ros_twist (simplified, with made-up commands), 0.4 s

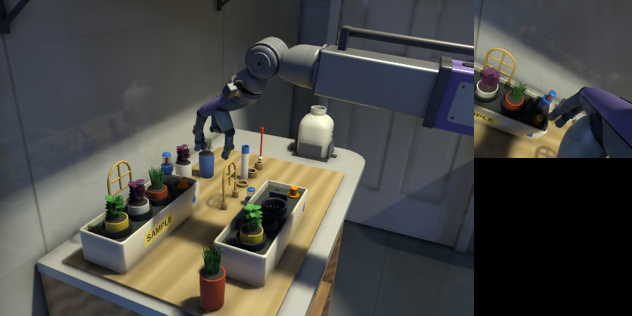R 774 204 191, -2 7 -100, 100 3 -2, 55, tips 15 12 122, 24 83 123, 6 82 123, -8 31 78, -18 32 70. Camera 230 766 519, 59 -70 -41, -75 -66 3

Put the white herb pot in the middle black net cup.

twist: {linear: {x: 0.221, y: -0.092, z: -0.002}, angular: {x: 0.02, y: -0.02, z: -0.12}}
gripper: {position: 0.055}
thumb: {thumb_x: 0.000, thumb_y: 0.000, thumb_z: 0.000}
index: {index_x: 0.000, index_y: 0.000, index_z: 0.000}
middle: {middle_x: 0.000, middle_y: 0.000, middle_z: 0.000}
ring: {ring_x: 0.000, ring_y: 0.000, ring_z: 0.000}
little: {little_x: 0.000, little_y: 0.000, little_z: 0.000}
